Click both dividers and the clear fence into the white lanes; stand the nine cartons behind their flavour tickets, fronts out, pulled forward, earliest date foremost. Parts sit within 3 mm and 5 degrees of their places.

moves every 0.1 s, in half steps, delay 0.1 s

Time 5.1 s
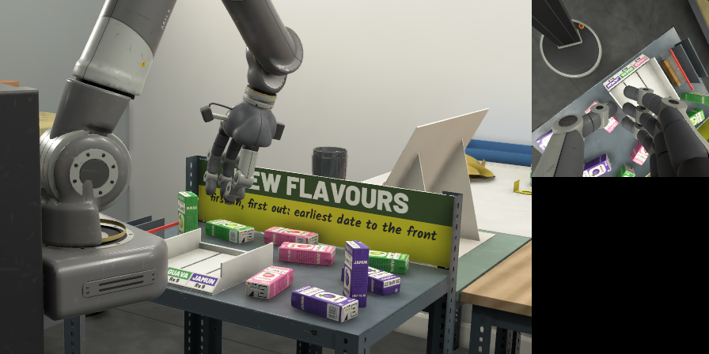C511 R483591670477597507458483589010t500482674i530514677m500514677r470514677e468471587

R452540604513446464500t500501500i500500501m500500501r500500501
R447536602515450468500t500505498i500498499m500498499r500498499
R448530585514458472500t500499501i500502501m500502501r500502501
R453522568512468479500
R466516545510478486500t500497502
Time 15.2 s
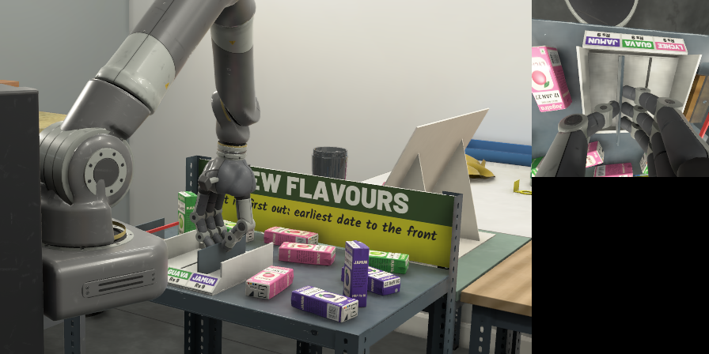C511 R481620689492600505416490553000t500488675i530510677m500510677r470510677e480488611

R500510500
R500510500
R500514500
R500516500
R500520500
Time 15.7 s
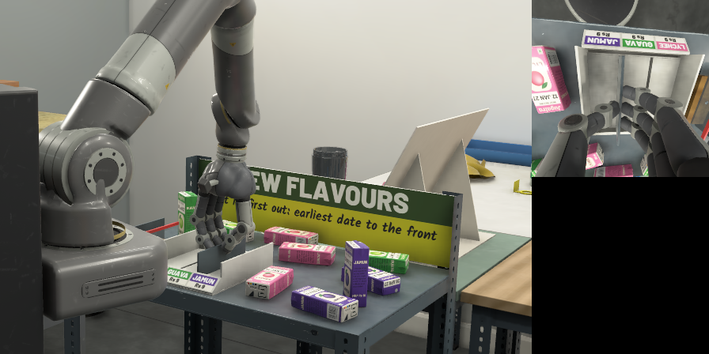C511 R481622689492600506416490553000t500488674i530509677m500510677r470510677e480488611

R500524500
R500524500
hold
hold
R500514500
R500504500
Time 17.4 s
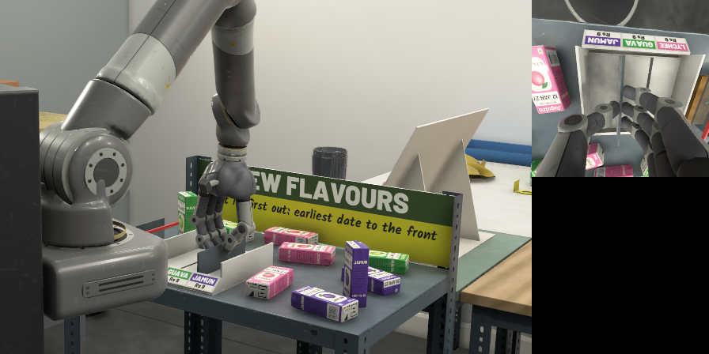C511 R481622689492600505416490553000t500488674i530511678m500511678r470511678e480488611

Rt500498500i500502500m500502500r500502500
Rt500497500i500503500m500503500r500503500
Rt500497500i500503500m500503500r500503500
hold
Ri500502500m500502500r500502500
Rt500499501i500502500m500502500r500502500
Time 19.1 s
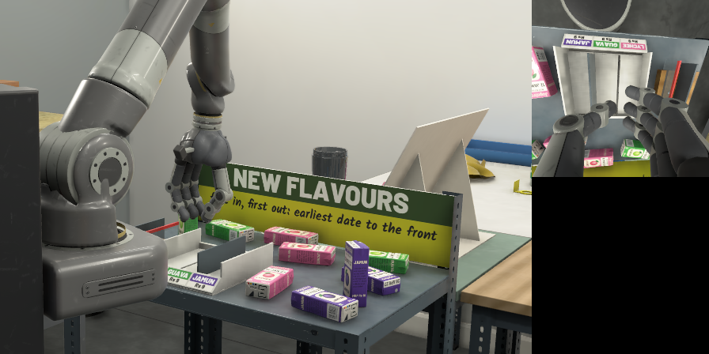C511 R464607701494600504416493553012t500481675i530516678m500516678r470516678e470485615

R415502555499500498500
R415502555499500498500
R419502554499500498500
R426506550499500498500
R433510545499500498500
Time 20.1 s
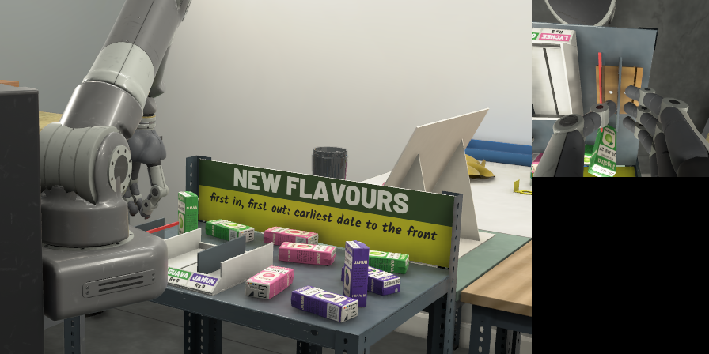C511 R433613722497600502416497554012t500481675i530516678m500516678r470516678e455498635

R500508500500500500500
hold
R502500499
hold
hold
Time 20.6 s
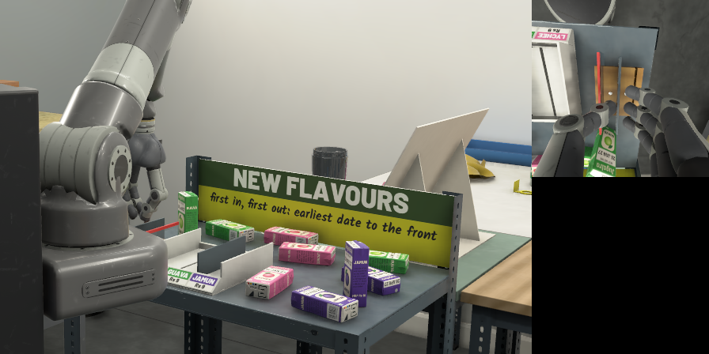C511 R433614722497600502416497554012t500481675i530516678m500516678r470516678e455499636

R500506500
R500514500
R500520500
R498522501
R498520501
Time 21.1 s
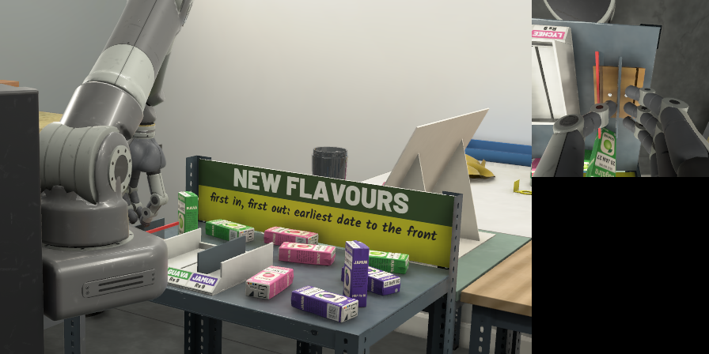C511 R433618722497600502416497554012t500481675i530516678m500516678r470516678e455501637

R500516500
R500510500
R499506498
hold
hold
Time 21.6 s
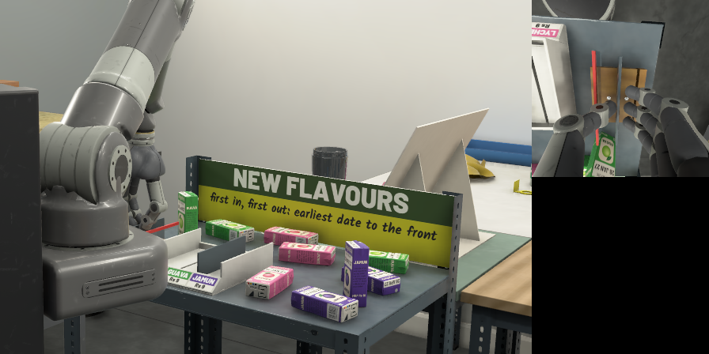C511 R433621722497600502416497554012t500481675i530516678m500516678r470516678e455502638

hold
R502500499t500504500i500495500m500495500r500495500
R504500499
Ri500495500
R503498497t500504500i500495500m500495500r500495500
Rt500504500i500495500m500495500r500495500
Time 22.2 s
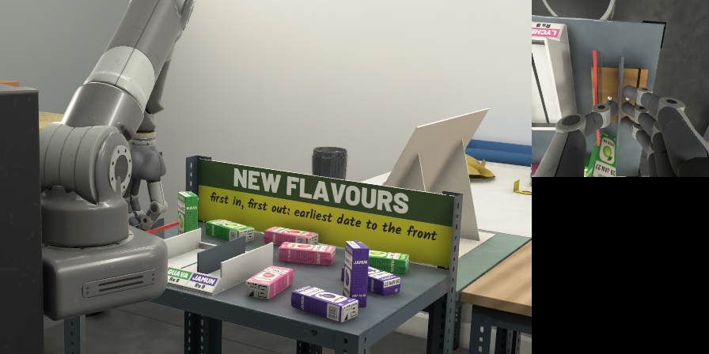C511 R433621722497600502416497554004t500485675i530512678m500512678r470512678e456502638

Rt500499500i500498500m500498500r500498500
R500496500t500507497i500497498m500497498r500497498
R500490500t500516492i500493496m500493496r500493496
R500480500t500523489i500490495m500490495r500490495
R500466500t500521490
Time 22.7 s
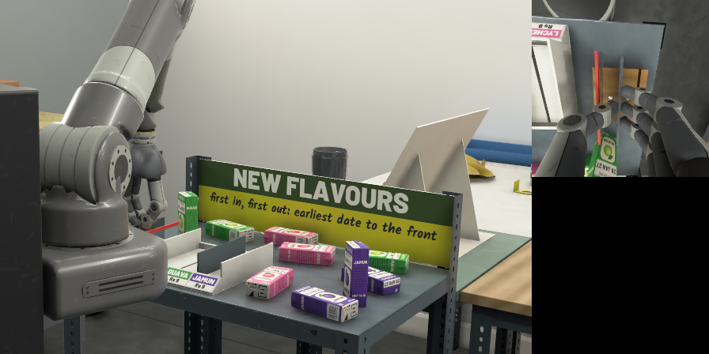C511 R434619722497600502416497554000t500487675i530509677m500509678r470509677e456501637

R500446500i500490496m500490496r500490496
R503428497
R522422484m500489495
R542428469501500502500r500489495
R567456453501500504500
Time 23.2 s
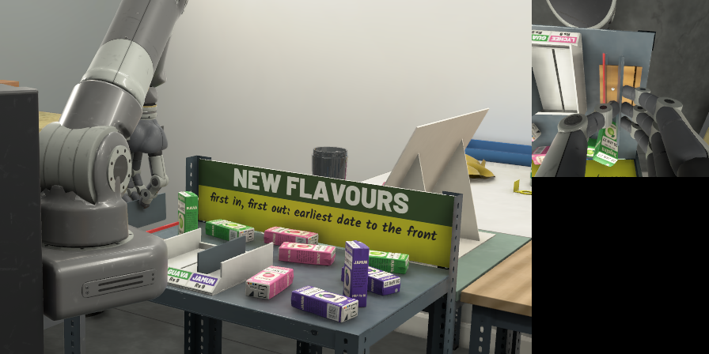C511 R438601719497600503416496554000t500488675i530509678m500509678r470509678e457491628

R580484444502498506500
R587500440502498506500
R586502442501500504500
R574504448501500504500
R560508457
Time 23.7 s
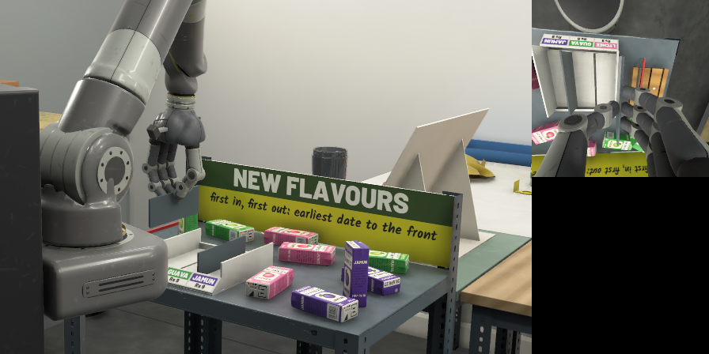C511 R459599704493600505415491553000t500488675i530509678m500509677r470509677e467483613

R542516469501500502500
R527520480
R514518491
R506514498
R500510500
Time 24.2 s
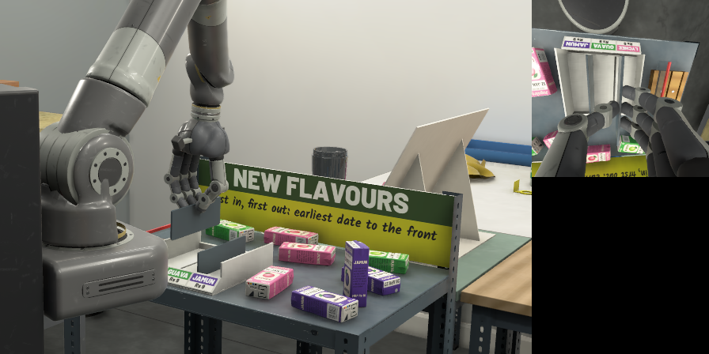C511 R467603698491599506416490553000t500488675i530509678m500509677r470509677e471483610

R499506498
hold
R500500500
hold
hold
R502504499
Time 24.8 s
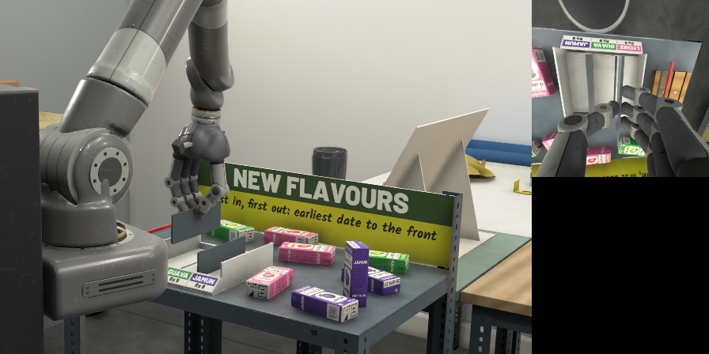C511 R467605698491599506416490553000t500488675i530509678m500509677r470509677e471483611

R502510499
R502516499499500498500
R503520497
R501522497
R502524499
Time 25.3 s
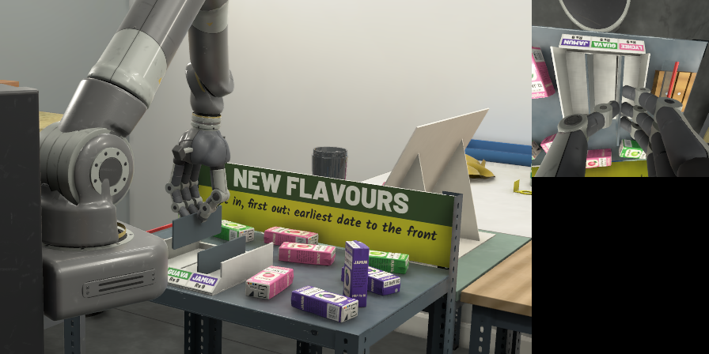C511 R468609698492600505415491553000t500488675i530509678m500509677r470509677e472484613

R500526500
R500526500
R500526500
R502524499
R502522499
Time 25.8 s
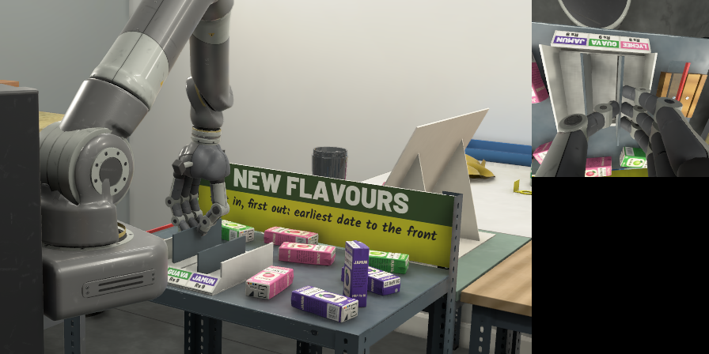C511 R468616698492600505415491553000t500488675i530509678m500509677r470509677e473488616

R500518500
R500512500
R500506500
R500504500
R500504500
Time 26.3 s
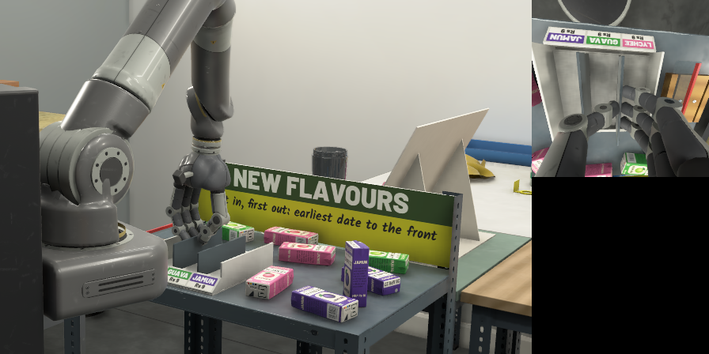C511 R468620698492600505415491553000t500488675i530509678m500509677r470509677e474489617

hold
hold
hold
R500504500
R500508500
R500510500
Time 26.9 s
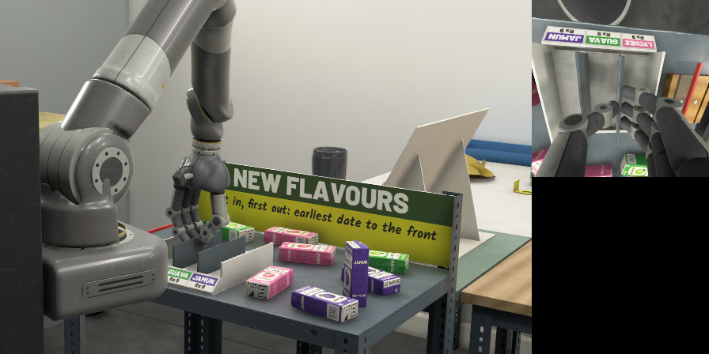C511 R468621698492600505415491553000t500488675i530509678m500509677r470509677e474490618

R500510500
R501514502
R501516502
R501520502
R501524502
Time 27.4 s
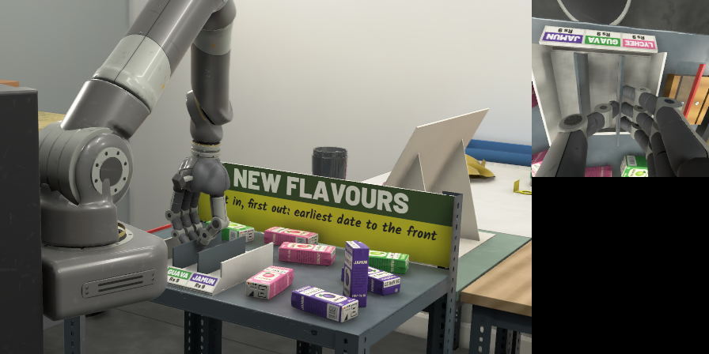C511 R468622698492600506415491553000t500488675i530509677m500509677r470509677e474490618

R501524502
hold
hold
R501514502
R501504502
R501498502
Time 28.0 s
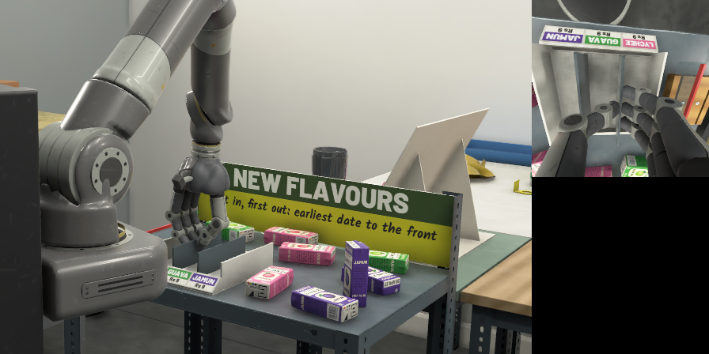C511 R468622698492600505415491553000t500488674i530510678m500509677r470509677e474490618

R501494502
hold
hold
R500500500
hold
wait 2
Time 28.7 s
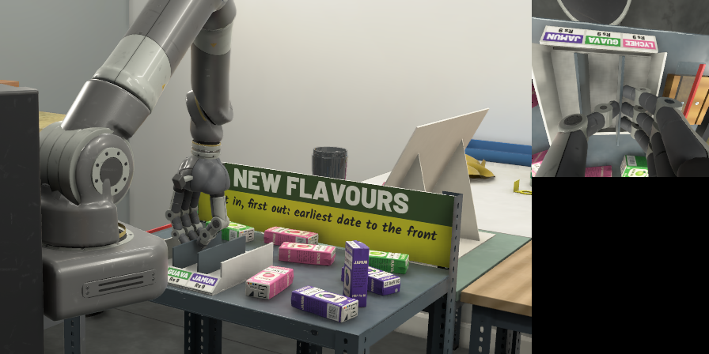C511 R468621698492600505415491553002t500486675i530511678m500511678r470511678e474490618

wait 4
Rt500514494i500492497m500492497r500492497
Rt500504498i500498499m500498499r500498499
Rt500499500i500501500m500501500r500501500
Rt500498500i500502500m500502500r500502500
Rt500497500i500503500m500503500r500503500
Rt500497500i500503500m500503500r500503500
hold
Ri500503500m500502500r500502500
Rm500502500r500502500
Rt500499501i500502500m500502500r500502500
R500496500t500498501
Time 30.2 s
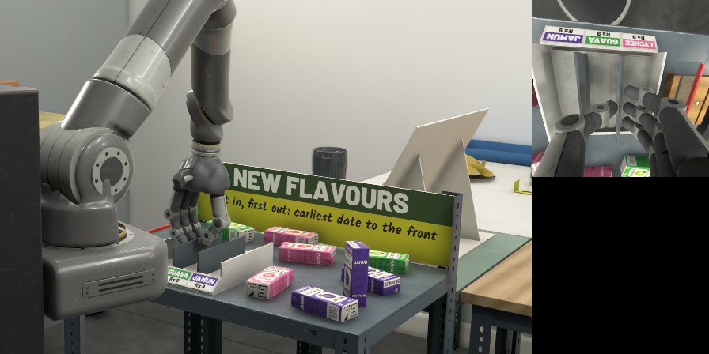C511 R468621698492600505415491553010t500483675i530516678m500515678r470515678e474490618

R500482500
R497466503m500501500r500501500
R487446511
R471436522
R444458540
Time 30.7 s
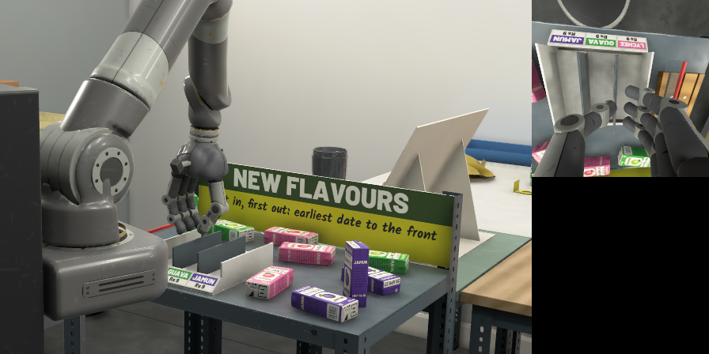C511 R465610700492600506415490553012t500482676i530516678m500516678r470516678e471486615

R421488555
R415508562499502503500
R421516555
R442520540
R462524525
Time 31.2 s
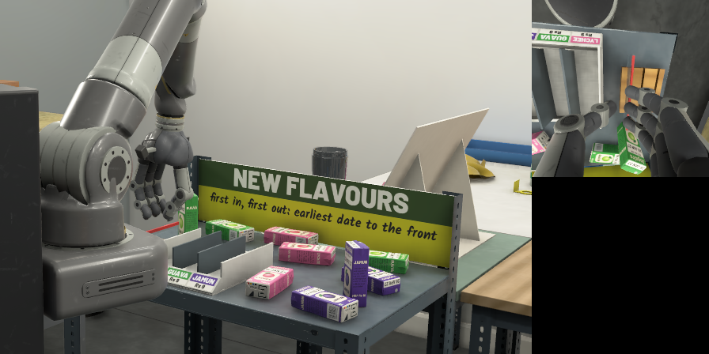C511 R444612715492600504416490553012t500482676i530516678m500516678r470516678e463493627

R482524514
R493520504
R500512500
R502506499
hold
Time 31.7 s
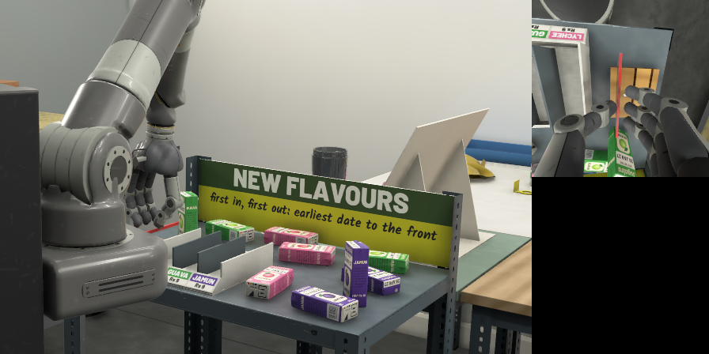C511 R442616717491599505416490553012t500482676i530516678m500516678r470516678e462495630

R500502500
hold
hold
R500506500
R502512499
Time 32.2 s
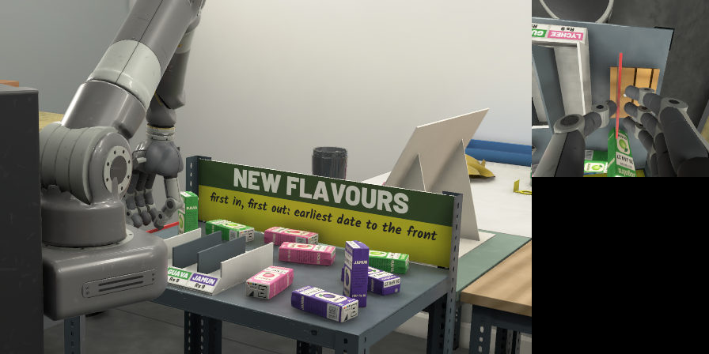C511 R442617717491599505416490553012t500482676i530516678m500516678r470516678e462496631

R502520499
R500524500
R500520500
R499514498
R499510498
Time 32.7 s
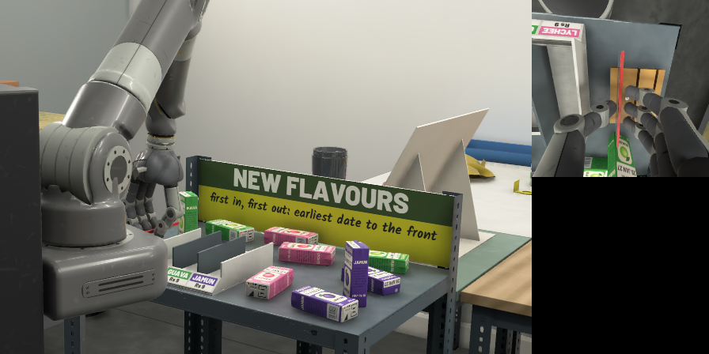C511 R442622717491599505416490553012t500482676i530516678m500516678r470516678e463498633

R500506500
hold
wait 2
Rt500505500i500495500m500496500r500496500
hold
Rt500505500i500495500m500496500r500496500
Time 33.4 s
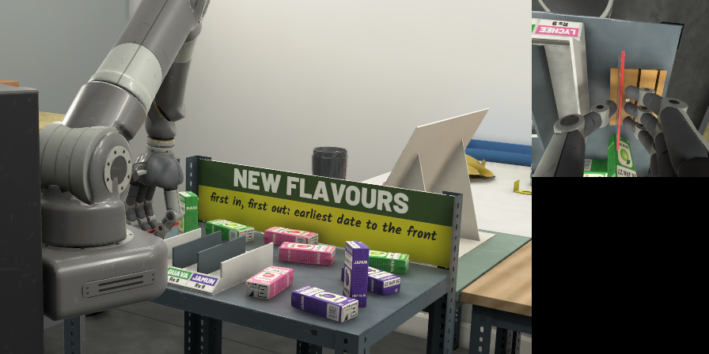C511 R442623717491599505416490553009t500483676i530514678m500515678r470515678e463499633

Rt500505500i500494500m500495500r500496500
Rt500505500i500495500r500496500
Rt500500499i500499499m500495500r500496500
Rt500502499i500498499m500499500r500500499
Rt500510495i500494497m500496498r500496498
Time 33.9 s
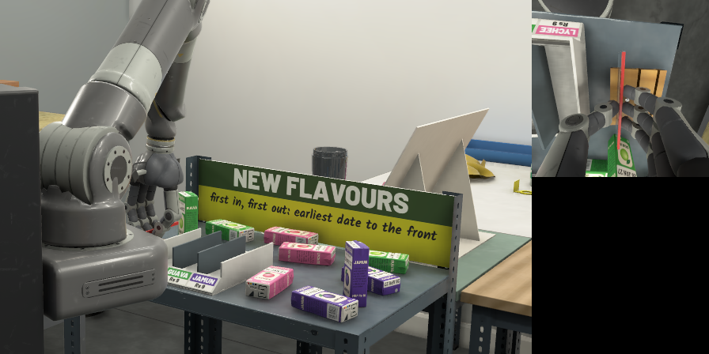C511 R442623717491599505416490553002t500486677i530511679m500510678r470511678e463499633

Rt500519491i500490496m500493496r500493497
Rt500524488i500487495m500489495r500489496
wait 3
Ri500487494
R500498500
R500494500
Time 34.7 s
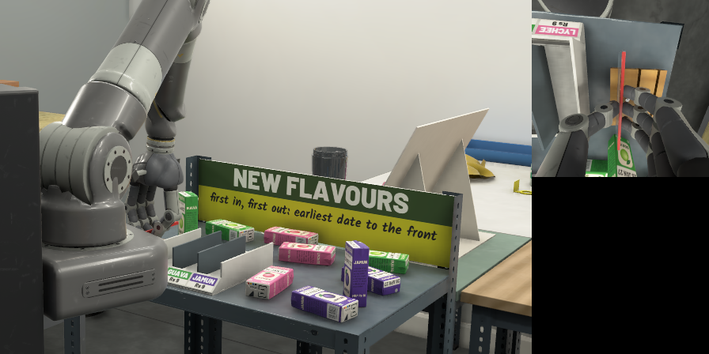C511 R442623717491599505416490553000t500488675i530510678m500510678r470510677e463499633

R500486500
R499474498
R499458498
R500440500
R506428492500490500500
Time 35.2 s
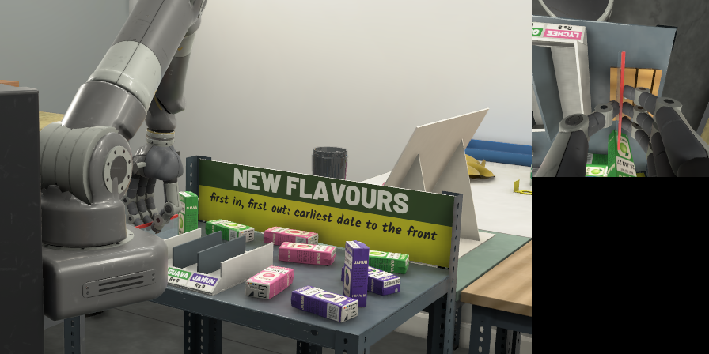C511 R442616717491599505416490553000t500488675i530509678m500510678r470510678e462494629

R513422475499474498500
R522436457499456498500
R528466444499440498500
R534492438497430499500
R534500436496428499500
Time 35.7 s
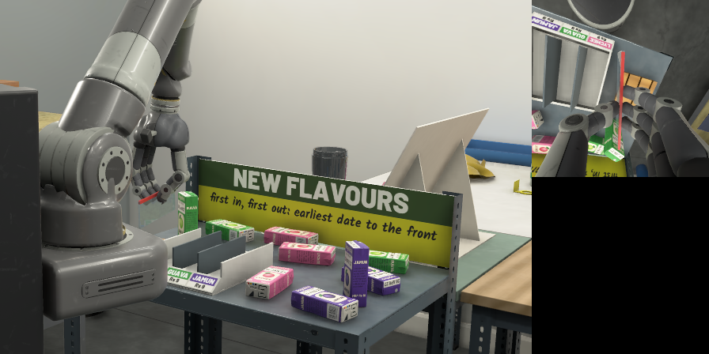C511 R447601707492600503402491517000t500488675i530509678m500510678r470510678e467485617

R533502434497428499500
R533502434497428499500
R533502434496430501500
R534502436497430503500
R532504437497432503500
